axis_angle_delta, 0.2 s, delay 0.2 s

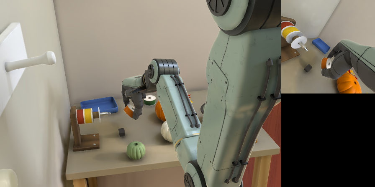R 650 -132 81, 24 0 -97, 96 -10 24, 26, tips 20 25 148, 20 86 150, 8 54 76, -14 51 67. Camera -188 354 613, 76 -48 -44, -55 -83 -5

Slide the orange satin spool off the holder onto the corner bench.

position: 1.5 -1.5 -1.0; rotation: -0.94 0.30 0.16 17.6; gripper: 1.1; thumb: 0.1 1.4 -0.2; index: 0.2 -1.3 -0.2; middle: 0.0 -0.1 0.0; ring: 0.0 0.0 0.0
